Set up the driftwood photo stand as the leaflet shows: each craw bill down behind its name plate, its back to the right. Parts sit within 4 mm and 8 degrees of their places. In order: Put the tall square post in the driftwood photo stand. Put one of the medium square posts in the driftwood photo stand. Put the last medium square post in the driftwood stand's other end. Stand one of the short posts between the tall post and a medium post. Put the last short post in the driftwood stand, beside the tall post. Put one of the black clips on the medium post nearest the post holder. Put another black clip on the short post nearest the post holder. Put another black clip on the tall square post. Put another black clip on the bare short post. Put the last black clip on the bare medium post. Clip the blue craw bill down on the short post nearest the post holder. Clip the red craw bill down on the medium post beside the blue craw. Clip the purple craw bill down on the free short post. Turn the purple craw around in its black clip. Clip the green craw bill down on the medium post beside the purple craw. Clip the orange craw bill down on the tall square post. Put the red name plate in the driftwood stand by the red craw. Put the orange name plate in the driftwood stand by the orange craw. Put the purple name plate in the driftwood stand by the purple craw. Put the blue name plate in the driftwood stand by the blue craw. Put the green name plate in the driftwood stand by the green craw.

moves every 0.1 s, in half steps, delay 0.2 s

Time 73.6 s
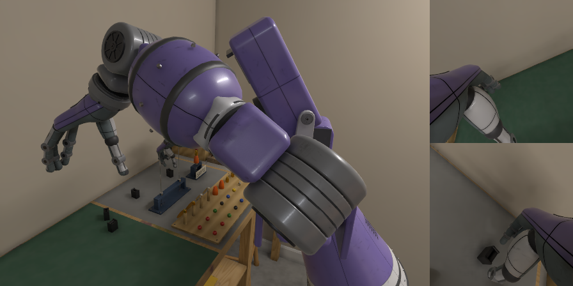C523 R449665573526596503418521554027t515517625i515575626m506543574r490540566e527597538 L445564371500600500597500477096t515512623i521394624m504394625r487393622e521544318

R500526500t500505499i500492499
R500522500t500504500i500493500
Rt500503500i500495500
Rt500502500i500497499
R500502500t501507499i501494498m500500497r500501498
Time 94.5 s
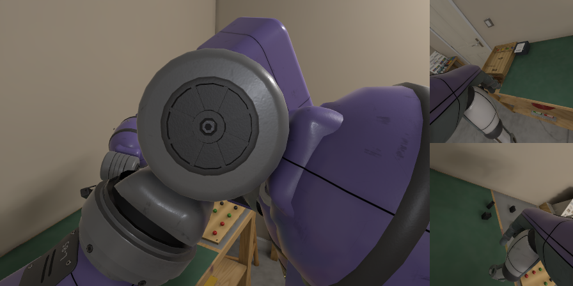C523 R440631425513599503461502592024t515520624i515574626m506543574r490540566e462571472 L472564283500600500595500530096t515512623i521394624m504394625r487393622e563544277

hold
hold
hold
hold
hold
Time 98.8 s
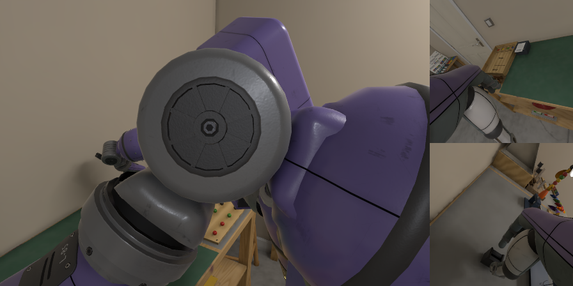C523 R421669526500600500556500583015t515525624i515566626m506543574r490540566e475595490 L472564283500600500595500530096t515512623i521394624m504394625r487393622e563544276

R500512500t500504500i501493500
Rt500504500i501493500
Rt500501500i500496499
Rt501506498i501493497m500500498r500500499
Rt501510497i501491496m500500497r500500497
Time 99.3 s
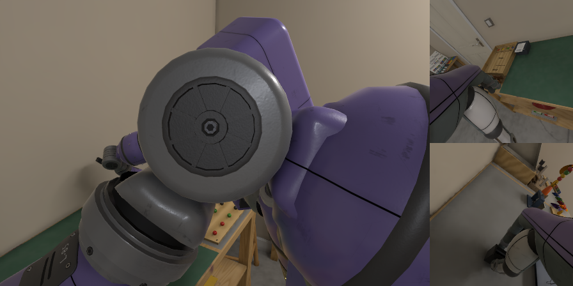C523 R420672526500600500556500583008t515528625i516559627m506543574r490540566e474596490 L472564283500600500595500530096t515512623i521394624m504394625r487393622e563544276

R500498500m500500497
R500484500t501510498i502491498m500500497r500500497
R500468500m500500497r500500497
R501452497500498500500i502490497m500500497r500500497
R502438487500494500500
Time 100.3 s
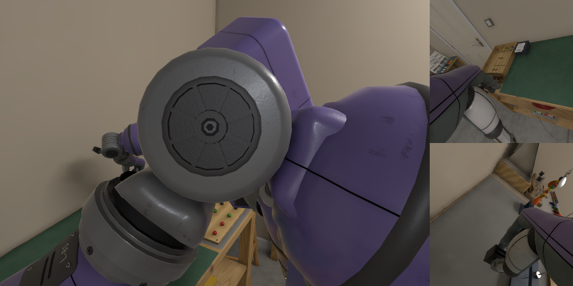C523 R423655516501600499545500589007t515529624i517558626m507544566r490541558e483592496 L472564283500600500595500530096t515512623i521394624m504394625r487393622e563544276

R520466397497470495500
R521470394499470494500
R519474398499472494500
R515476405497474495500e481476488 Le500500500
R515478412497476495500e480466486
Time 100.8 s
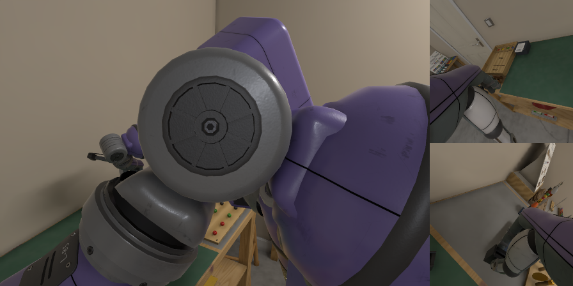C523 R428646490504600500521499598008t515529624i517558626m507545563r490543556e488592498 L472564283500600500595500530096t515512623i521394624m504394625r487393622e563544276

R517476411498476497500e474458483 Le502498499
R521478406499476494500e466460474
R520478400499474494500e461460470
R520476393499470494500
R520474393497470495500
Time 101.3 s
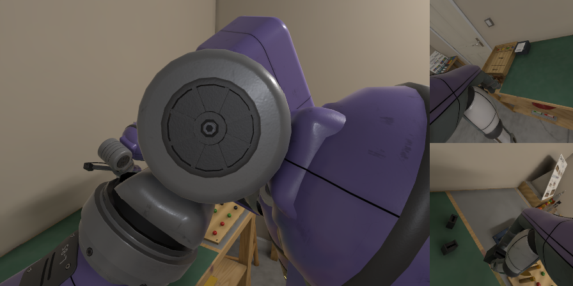C523 R433639463508600501496499600008t515529624i517558626m507545563r490543556e479582492 L472564283500600500595500530096t515512623i521394624m504394625r487393622e563544276

R521476394497472495500
R520478393498472497500e451454441
R518480401498474497500e455454436
R515482412498476497500e464460443
R514486429497480495500t502510498i500491497r500501500e474462448
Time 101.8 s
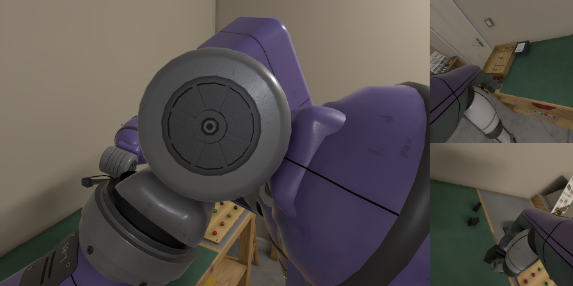C523 R438633436510599503470500596008t515529624i517558626m507545563r490543556e467571478 L472564283500600500595500530096t515512623i521394624m504394625r487393622e563544276

R510492450498486497500
R505496476
hold
hold
hold
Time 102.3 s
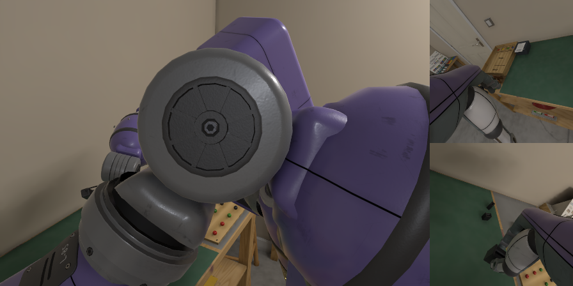C523 R440631425512599504461501592008t516529625i516558626m507545563r490543556e463565470 L472564283500600500595500530096t515512623i521394624m504394625r487393622e563544276

hold
hold
B499498499
B497495496
B496492494
B495490492
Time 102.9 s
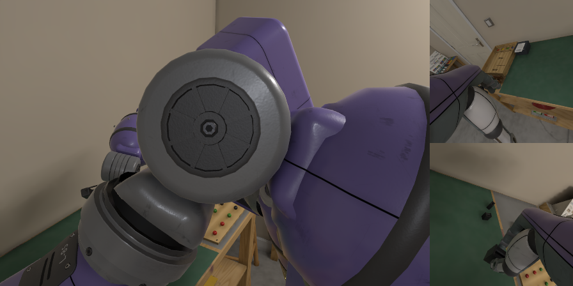C523 R440631426512599503461502592008t516529625i516558626m507545563r490543556e463566471 L471564283500600500595500530096t515512623i521394624m504394625r487393622e563544277

B493487491
B491484488
B490481486
B489479484
B487477483
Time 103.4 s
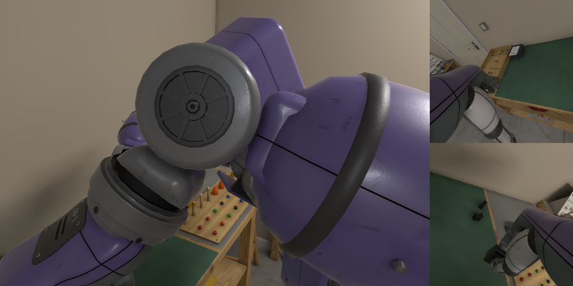C523 R444631439512599503465502594008t516529625i516558626m507545563r490543556e468566483 L469564295500600500596500526096t515512623i521394624m504394625r487393622e560544285

B486475481
B485473480
B483470478
B482468476
B481466474
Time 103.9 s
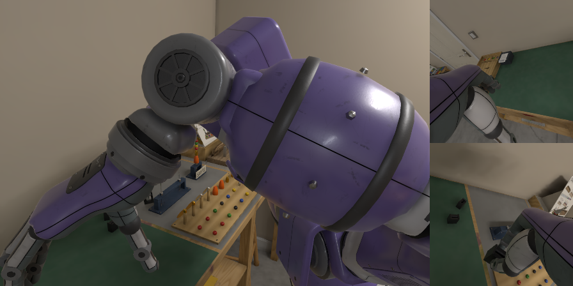C523 R450631458512599502471502596008t516529625i516558626m507545563r490543556e476566499 L466564313500600500598500520096t515512623i521394624m504394625r487393622e557544296

Rt500510497 B480465473
B480464474
B479462472
B478461471
B478461470
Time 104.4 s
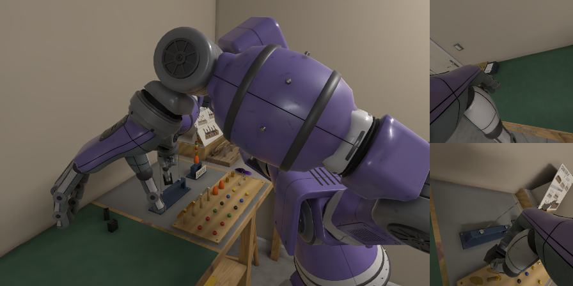C523 R463631491512599501481502598007t515529624i516558626m507545563r490543556e495566531 L464564345500600500599500510096t515512623i521394624m504394625r487393622e553544321

B477460470
B477459470
B477458469
B477459469
B477459469
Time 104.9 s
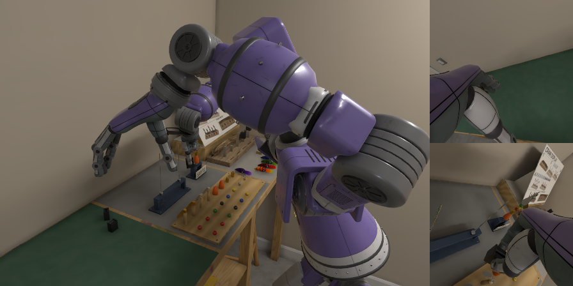C523 R481631524512599499492502600007t515529624i516558626m507545563r490543556e516566560 L466564379500600500600500499096t515512623i521394624m504394625r487393622e551544344

B477460469
B477460469
B477460470
B478461471
B479462472
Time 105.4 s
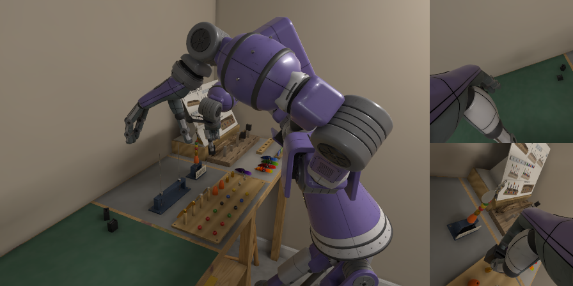C523 R502631555512599498503502600007t515529624i516558626m507545563r490543556e542566586 L471564412500600500599500488096t515512623i521394624m504394625r487393622e552544368

B480464473
B481465474
B481466474
B482468476
B483469477
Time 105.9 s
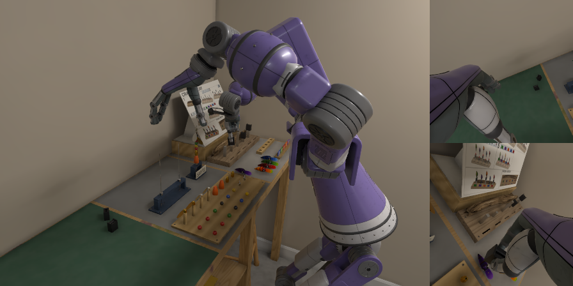C523 R524631580512599497513502599007t515529624i516558626m507545563r490543556e566566607 L479564441500600500598500478096t515512623i521394624m504394625r487393622e555544389

B484471479
B485474480
B487476482
B489479484
B490481486
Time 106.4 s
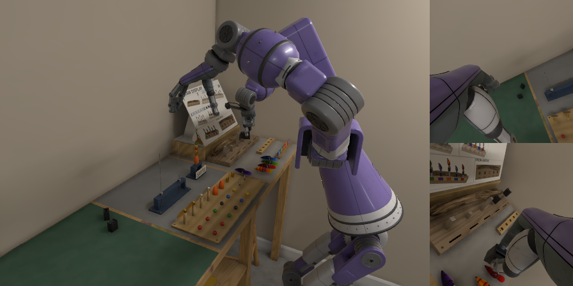C523 R542631598511599496520502598007t515529624i516558626m507545563r490543556e586566622 L487564463500600500596500471096t515512623i521394624m504394625r487393622e559544405

B491483487
B492486489
B494489492
B495492494
B497494496
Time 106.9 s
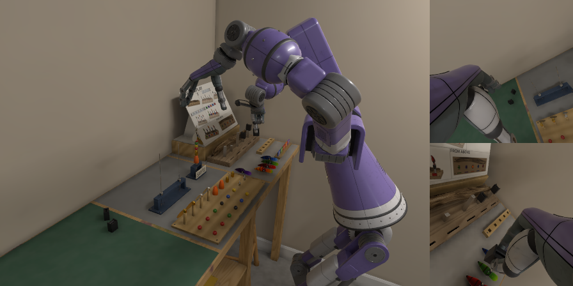C523 R553631607511599495524502597007t515529624i516558626m507545563r490543556e597566629 L492564474500600500594500467096t515512623i521394624m504394625r487393622e561544413

hold
hold
hold
hold
hold
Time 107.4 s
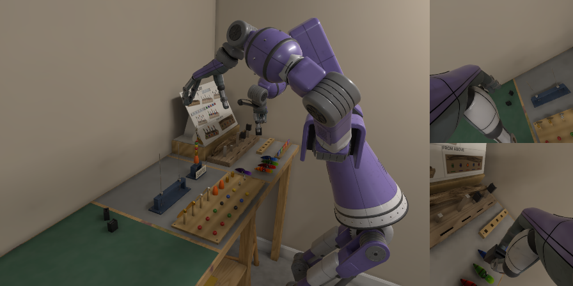C523 R555631609511599495525502597007t515529624i516558626m507545563r490543556e600566631 L493564477500600500594500466096t515512623i521394624m504394625r487393622e562544416

hold
hold
hold
R494502513500502500500
R488504526501504502500
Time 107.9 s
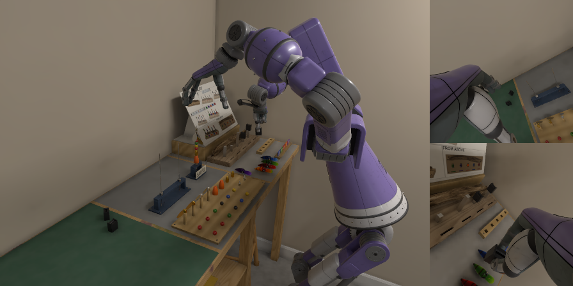C523 R555631609511599495525502597007t515529624i516558626m507545563r490543556e600566631 L493564477500600500594500466096t515512623i521394624m504394625r487393622e562544416

R480506545502506503500
R474506558503508505500
R467510571503510505500
R461514584503512505500
R458516590504514507500e495514503
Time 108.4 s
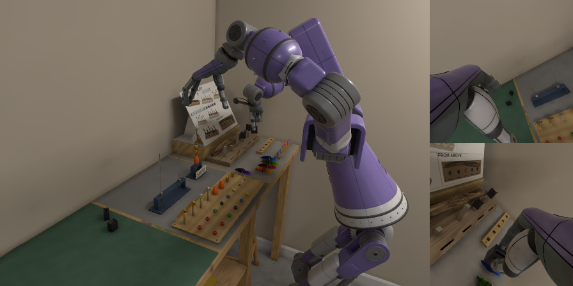C523 R549632621508600496531501595007t515529624i516558626m507545563r490543556e602569632 L493564477500600500594500466096t515512623i521394624m504394625r487393622e562544416

R456518594505514509500e487506498
R457522588505512509500e480512498
R461524584504512507500e477514497
R467526571504510507500
R473524553505508504500
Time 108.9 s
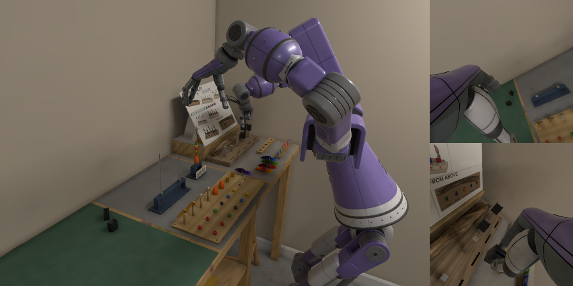C523 R539637642503600498541501591007t515529624i516558626m507545563r490543556e600571633 L493564477500600500594500466096t515512623i521394624m504394625r487393622e562544416

R483522531504506502500
R491518517502504503500
R495512508
R498504501501500502500
R499500498
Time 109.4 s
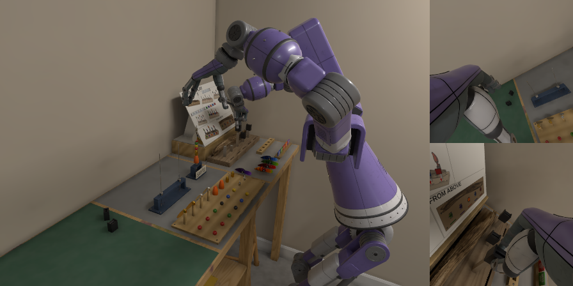C523 R534643653500600500547500588007t515529624i516558626m507545563r490543556e595575632 L493564477500600500594500466096t515512623i521394624m504394625r487393622e562544416

hold
hold
R501504502
R503508505
R502512503497500499500
R501512502
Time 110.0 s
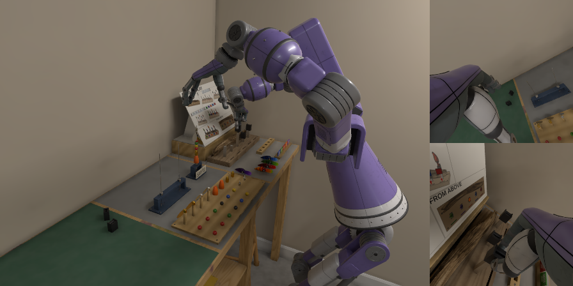C523 R534644653500600500547500588007t515529624i516558626m507545563r490543556e595575632 L493564477500600500594500466096t515512623i521394624m504394625r487393622e562544416

R500510500e500516504
R500510500e503518505
R501512502
R501510502
R501506502
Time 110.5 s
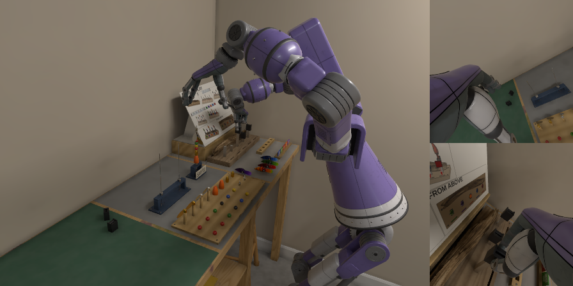C523 R534646653500600499546501589007t515529624i516558626m507545563r490543556e595578633 L493564477500600500594500466096t515512623i521394624m504394625r487393622e562544416

hold
hold
hold
Rt500505499i501495499
Rt500501500i500499500
Rt500499500i500501500
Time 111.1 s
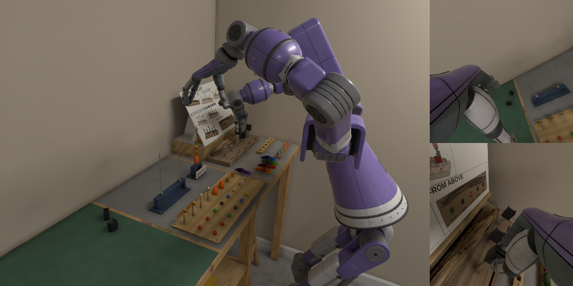C523 R535648654500600499547501588007t515529624i516558626m507545563r490543556e595579633 L493564477500600500594500466096t515512623i521394624m504394625r487393622e562544416

Rt500498500
Rt500498500i500502500
Rt500498500i499503500
Rt500493500i499511499m500500502r500498503
Rt500488500i499515499m500499507r500499505
Rt500487500i500515500m500500505r500499505
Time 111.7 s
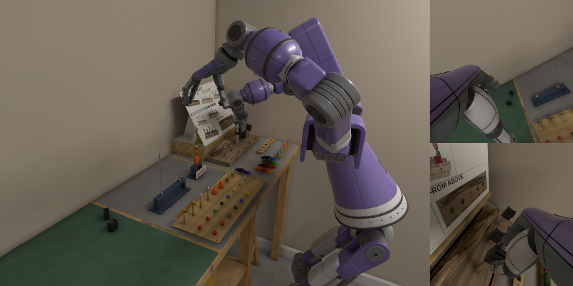C523 R535648654500600499547501588013t515526625i515562626m507545563r490543556e595579633 L493564477500600500594500466096t515512623i521394624m504394625r487393622e562544416

Rt500493500i500509500m500500506r500499506
Rt500499500m500500505
Rm500499505r500499504
hold
hold
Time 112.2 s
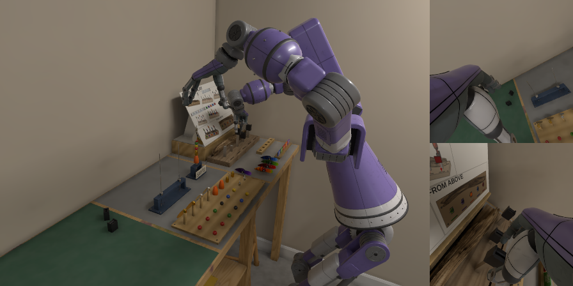C523 R535648654500600499547501588033t515513625i515579626m507544571r490541564e595579633 L493564477500600500594500466096t515512623i521394624m504394625r487393622e562544416

R500492500
R500474500
R500454493501498502500
R504438479501494502500
R507434456502490503500
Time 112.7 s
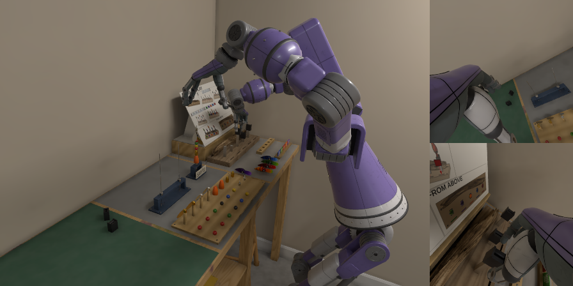C523 R535644654500600499546501589032t515514625i515579625m507543574r490540566e596577633 L493564477500600500594500466096t515512623i521394624m504394625r487393622e562544416

R512442426500488504500e523472500
R514460403501486506500e515476498
R516476390503486505500e504480495
R517490388502486503500e490484492
R517496383500486504500e479486489
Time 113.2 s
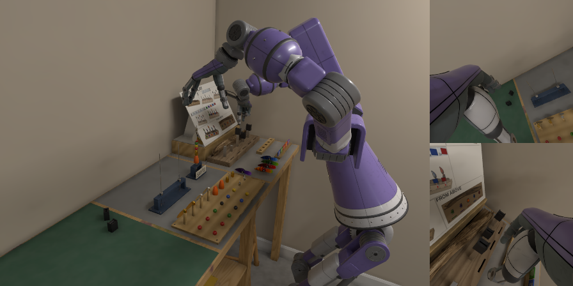C523 R537630637495600501537501593032t515514625i515579625m507543574r490540566e601571633 L493564477500600500594500466096t515512623i521394624m504394625r487393622e562544416

R515502389500486504500e474484488
R516506393500486504500e464486482
R514508410499488503500e463488480
R511508424499490503500e466488483
R507508449498494501500e475488485
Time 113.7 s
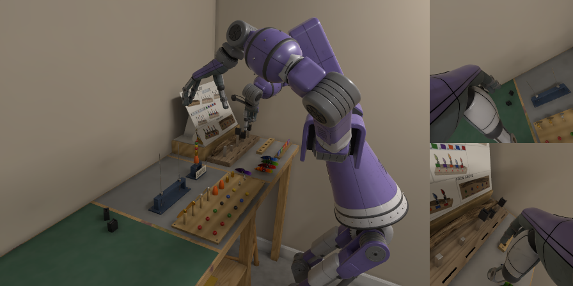C523 R541630608490600502525500597032t515514625i515579625m507543574r490540566e594567629 L493564477500600500594500466096t515512623i521394624m504394625r487393622e562544416

R503506477e486498492
R501502495e497500499
hold
hold
B500501500
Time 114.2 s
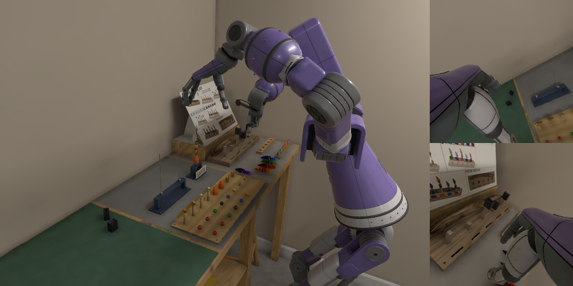C523 R542631600489599501522501598032t515514625i515579625m507543574r490540566e590566627 L493564477500600500594500466096t515512623i521394624m504394625r487393622e562544416

B501503502
B503507504
B504511507
B505515509
B506518512
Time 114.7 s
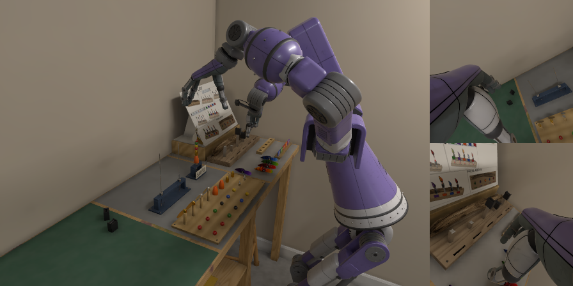C523 R540631597490599501521501598032t515514625i515579625m507543574r490540566e587566625 L492564474500600500594500467096t515512623i521394624m504394625r487393622e561544413

B508522514
R499500498 B509525516
B510528518
B511531520
B511533521
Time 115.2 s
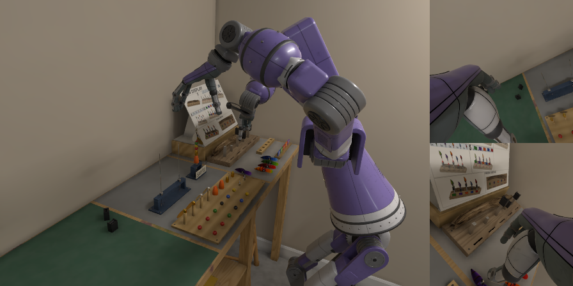C523 R527631583490599500515501599032t515514625i515579625m507543574r490540566e573566613 L486564457500600500596500472096t515512623i521394624m504394625r487393622e559544400

B512535522
B513537523
B513539524
B513540525
B514540526
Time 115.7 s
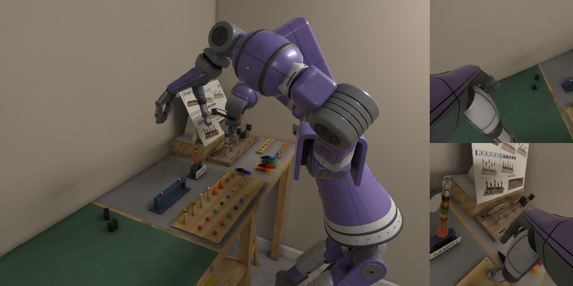C523 R510631559490599500507501600032t515514625i515579625m507543574r490540566e553566593 L479564431500600500598500480096t515512623i521394624m504394625r487393622e556544380

B514540525
B514540525
B513540525
B513539525
B513538524
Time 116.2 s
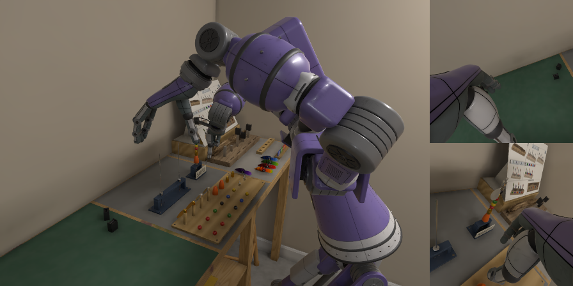C523 R492631531490599499498501600032t515514625i515579625m507543574r490540566e532566569 L473564400500600500599500489096t515512623i521394624m504394625r487393622e555544357

B512536523
B512534522
B511532520
B510529518
B509527517
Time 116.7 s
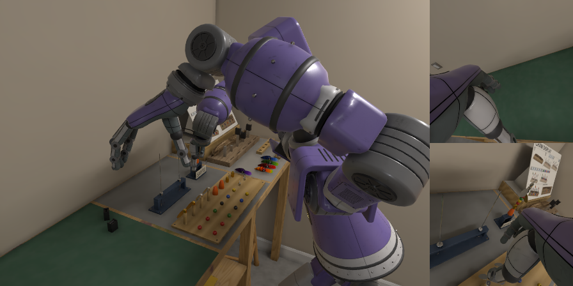C523 R480631507490599498490501600032t515514625i515579625m507543574r490540566e518566550 L471564375500600500600500497096t515512623i521394624m504394625r487393622e555544340

B508523515
B507520512
B506517510
B505513508
B503508506
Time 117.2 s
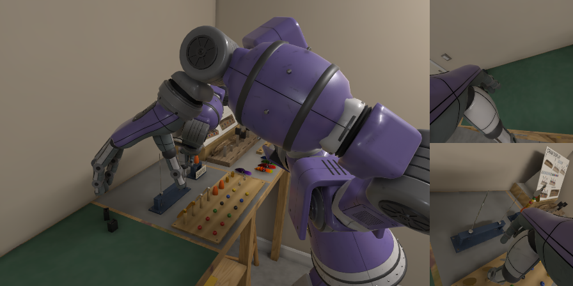C523 R472631487490599497485501599032t515514625i515579625m507543574r490540566e506566530 L470564355500600500600500503096t515512623i521394624m504394625r487393622e557544323

B502505503
hold
hold
hold
R485504502
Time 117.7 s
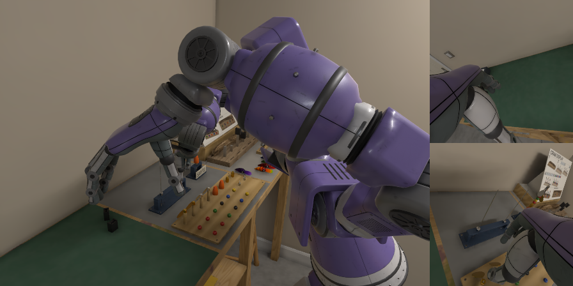C523 R470631484490599497484501599032t515514625i515579625m507543574r490540566e504566527 L470564351500600500600500504096t515512623i521394624m504394625r487393622e557544321

R465510504500498500500
R446518504501496502500
R431522506499494503500
R418526507499494503500
R407532509500494504500e477516481
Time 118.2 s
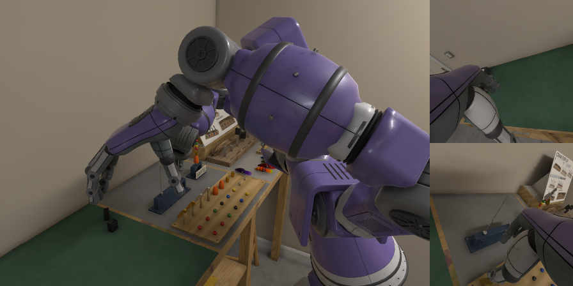C523 R460634485490599497481501598032t515514625i515579625m507543574r490540566e502568526 L470564351500600500600500504096t515512623i521394624m504394625r487393622e557544321

R401536510500492504500e473518474
R398536509499492505500e475518473
R398538509499492505500e469528467
R401540510500492504500e467530464
R401538510500492504500e469530460 Le502496499
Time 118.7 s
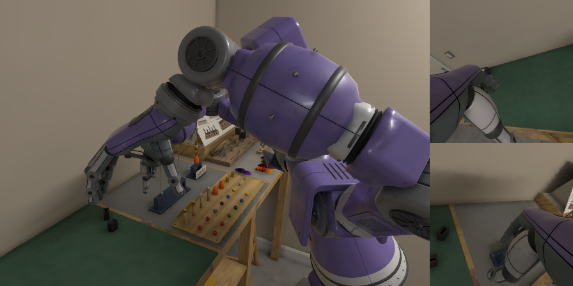C523 R435644487488599496475501597032t515514625i515579625m507543574r490540566e495574519 L470564351500600500600500504096t515512623i521394624m504394625r487393622e557544321

R403546509500492504500e470538457
R406548507499492505500e470542453
R414550507499494505500
R431548506500494504500
R451544504500494504500
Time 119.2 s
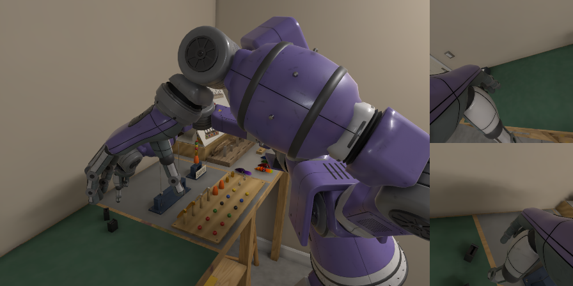C523 R410655490485599495469501595032t515514625i515579625m507543574r490540566e486584506 L470564351500600500600500504096t515512623i521394624m504394625r487393622e557544321

R470534501
R484526500499498503500
R495514499
hold
hold
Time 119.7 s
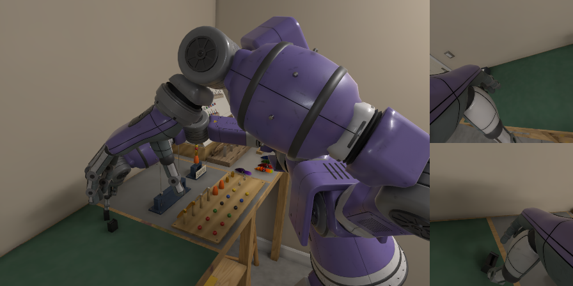C523 R403663490484599494466500594032t515514625i515579625m507543574r490540566e484591501 L470564351500600500600500504096t515512623i521394624m504394625r487393622e557544321

hold
R498514501500504500500t500505500i500495500
R497528499500508500500
R499534498t500505500i500495500
R501532497498504501500t500505500i500494500
R500528500t500504500i500494500
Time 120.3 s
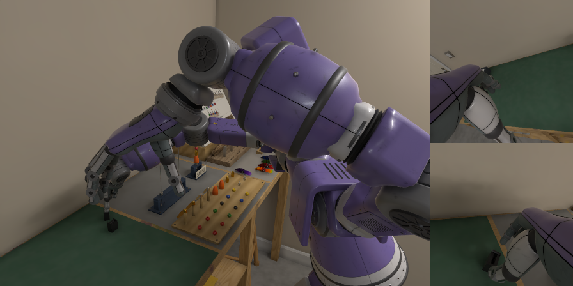C523 R403666490484598495469500595026t515518625i515575626m507543574r490540566e483594499 L470564351500600500600500504096t515512623i521394624m504394625r487393622e557544321

R500522500t500505500i500494500
R500512500t500505500i500494500
Rt500505500i500494500
Rt500501500i500498500
Rt500505498i501495498m500500499r500500499
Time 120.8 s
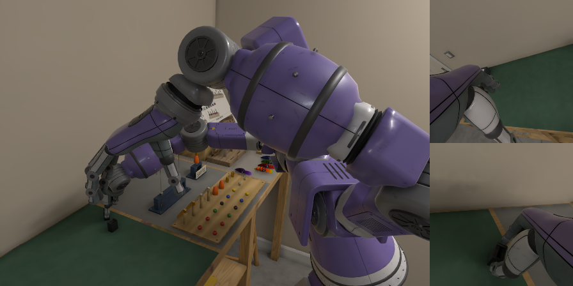C523 R403672490483598494471501596015t515525625i515567626m507543574r490540566e483598498 L470564351500600500600500504096t515512623i521394624m504394625r487393622e557544321

Rt501509497i502490497m500500497r500500497
R500498500
R500484500t501509498i501492498m500500497r500500497
R500468500m500500497r500500497e501472506
R502448499m500500497
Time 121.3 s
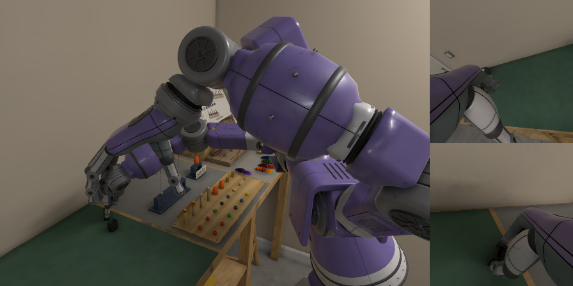C523 R403672490483598494471501596014t515526624i516565625m507543571r490541563e483597498 L470564351500600500600500504096t515512623i521394624m504394625r487393622e557544321

R512434500502502499500m500500497r500500497
R538428498501504497500
R567428495501504497500m500500497r500501497
R587438495501504497500e530438559
R598444493500506496500m500500497r500501498
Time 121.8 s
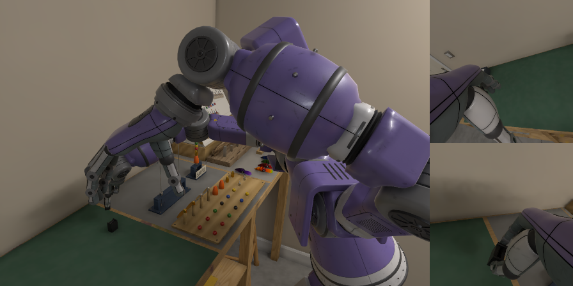C523 R408657490484598495472500596014t515526624i515565625m507544567r490541559e486585506 L470564351500600500600500504096t515512623i521394624m504394625r487393622e557544321

R602452491500506496500
R602456491500506496500
R604458492501506495500m500501499r500501499e535464540
R603460493500506493500
R606462490500506493500
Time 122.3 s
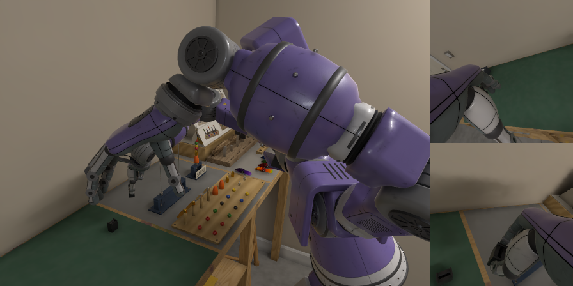C523 R431644488485599496476501597014t515526624i515565625m507544564r490542556e494575517 L470564351500600500600500504096t515512623i521394624m504394625r487393622e557544321

R606462490500506496500
R600468492500506496500e528478523
R591472492500506496500
R573478494500506496500
R558484496
